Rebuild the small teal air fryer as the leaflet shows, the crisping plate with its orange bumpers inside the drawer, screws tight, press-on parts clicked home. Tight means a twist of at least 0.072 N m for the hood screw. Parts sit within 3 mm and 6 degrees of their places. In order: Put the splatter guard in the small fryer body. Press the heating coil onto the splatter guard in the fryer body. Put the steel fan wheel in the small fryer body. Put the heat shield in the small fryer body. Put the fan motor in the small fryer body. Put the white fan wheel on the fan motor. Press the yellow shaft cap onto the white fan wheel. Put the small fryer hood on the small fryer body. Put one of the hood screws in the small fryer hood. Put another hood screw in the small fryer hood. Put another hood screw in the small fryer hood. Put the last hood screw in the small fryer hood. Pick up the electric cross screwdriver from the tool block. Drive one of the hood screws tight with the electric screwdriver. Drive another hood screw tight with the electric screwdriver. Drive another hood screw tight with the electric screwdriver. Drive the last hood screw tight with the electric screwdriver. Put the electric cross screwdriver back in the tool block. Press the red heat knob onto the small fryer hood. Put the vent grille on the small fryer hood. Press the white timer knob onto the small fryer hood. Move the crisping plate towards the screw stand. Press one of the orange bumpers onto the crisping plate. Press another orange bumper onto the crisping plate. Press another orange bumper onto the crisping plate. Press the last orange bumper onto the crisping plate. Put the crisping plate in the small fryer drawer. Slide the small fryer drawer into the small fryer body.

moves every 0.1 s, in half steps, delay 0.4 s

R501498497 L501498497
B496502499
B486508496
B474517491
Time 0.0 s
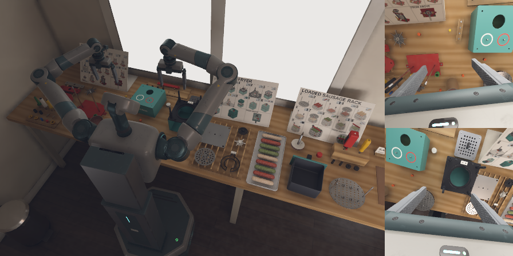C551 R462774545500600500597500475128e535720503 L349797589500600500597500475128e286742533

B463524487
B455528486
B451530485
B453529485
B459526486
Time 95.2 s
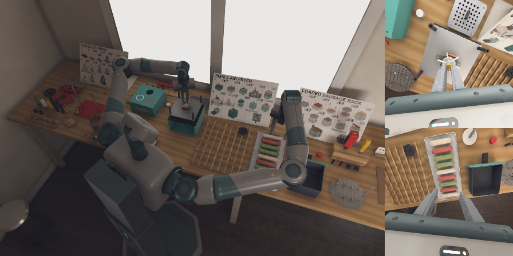C551 R601785460500600500580500440062e590741379 L478810546500600501598500520012e393743551

hold
hold
L497506497
L497500497500500500516
hold
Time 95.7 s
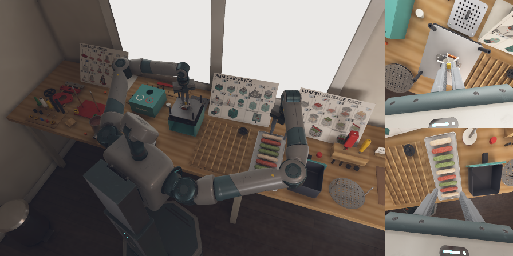C551 R601785460500600500580500440062e590741379 L478811546500600501598499520012e393744552

hold
hold
hold
hold
L497492500
L497472500
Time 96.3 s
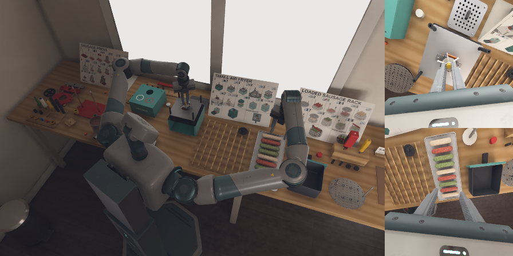C551 R601785461500600500580500440062e590741379 L478811546500600501598499520028e393744552

L496448501500498500500
L487424510500494500500
L473418524500488500524e482462490
L448434550500478500500e459472493
L427462571500470500500e439490496
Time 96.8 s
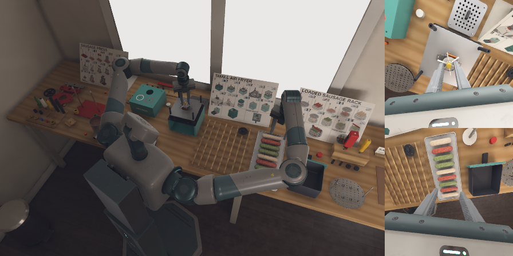C551 R601785461500600500580500440062e590741379 L478809546500600501598499520028e393743552

L413492585500464500500e428510499
L407514591500460500500e425520499
L407528591500460500500
L408538589500460500500
L410544588500460500500
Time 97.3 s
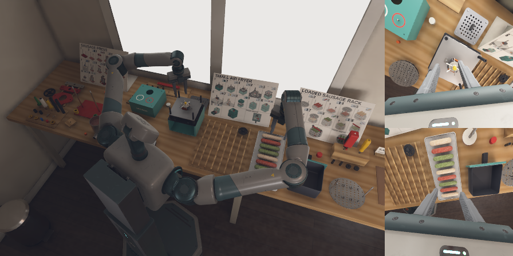C551 R601785460500600500580500440062e590741379 L470797554500600501595499533052e386737550

L410550588500460500500
L411552587501462501500e453532496
L411556587501462501500e459530496
L413558585501462501500e465528496
L414560584501462501500
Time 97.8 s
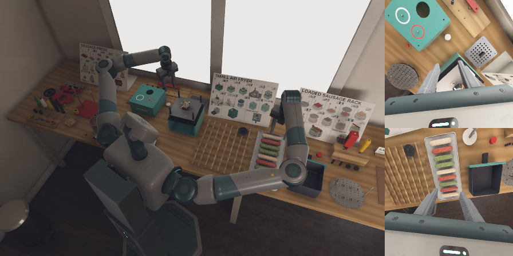C551 R601785460500600500580500440062e590741379 L451803573501600500581500558052e370743550

L415560582500464500500
L415562582500464500500
L417564581503464500500
L422562575503466500500
L437552561503472500500
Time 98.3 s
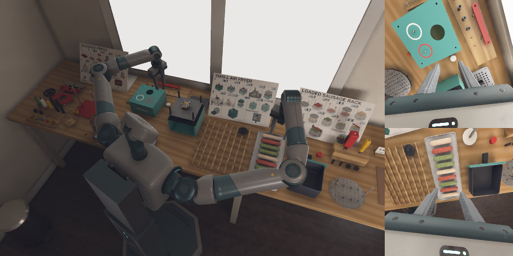C551 R601785461500600500580500440062e590741379 L435814590500600500564500577052e360749549

L453538544503480500500e503514503
L473522524
hold
hold
hold
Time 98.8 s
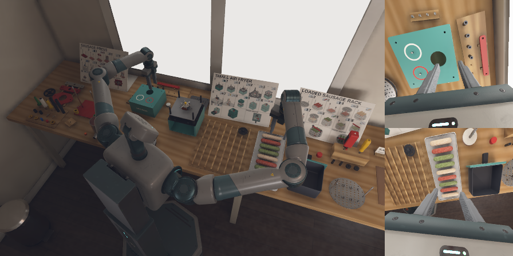C551 R601785461500600500580500440062e590741379 L418829608500600500542500591052e356757548

hold
hold
hold
L503498497
hold
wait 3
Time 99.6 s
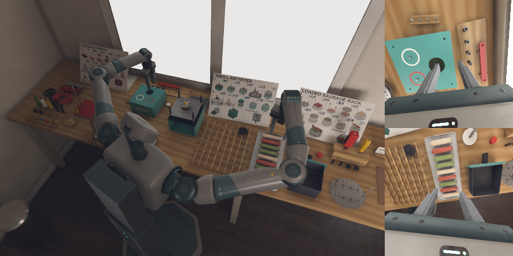C551 R601785461500600500580500440062e590741379 L415831610500600501539499592052e356757548

L500520497
L501544496
L500564497
L500570497
L500566497
L500556497
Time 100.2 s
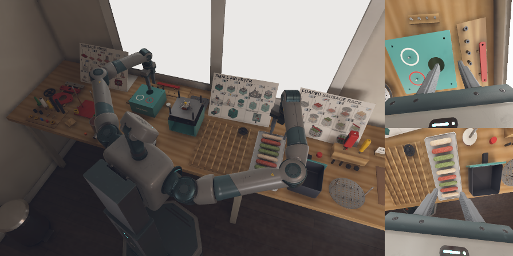C551 R601785461500600500580500440062e590741379 L416832610500600501539500592052e356757548

L500536497500500500500
hold
hold
L499500499500500500460
L499498499500500500460
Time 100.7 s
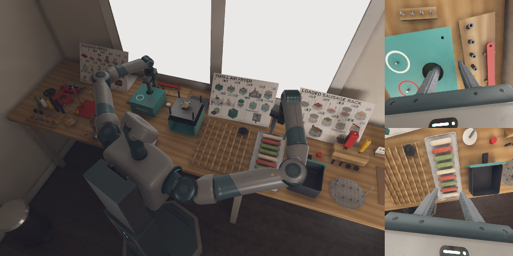C551 R601785461500600500580500440062e590741379 L416846610500600500539500592052e357763549

L499498499500500500466
hold
hold
hold
L500472497
